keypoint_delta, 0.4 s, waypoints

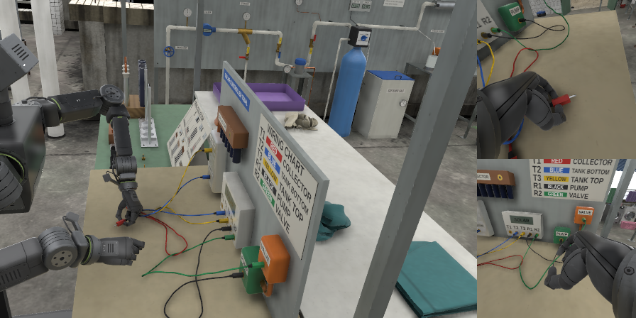R -210 689 787, 13 74 66, 98 -21 5, 15, tips 14 20 91, 14 59 91, 6 36 62, -8 34 55, -18 33 50. L -314 862 1110, -35 88 -31, -82 -12 56, 3, tips 14 -26 91, 16 -48 91, 6 -37 56, -8 -34 51, -18 -33 45. Base. Camera 879, 4 46 89, 100 -10 0

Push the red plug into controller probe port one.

R501501499503498501495500500t500500500i499501500m500500499r500500500l500500500 L528479431513493468511495486t502486494i502512494m500499498r499500498l500499498 B500500500
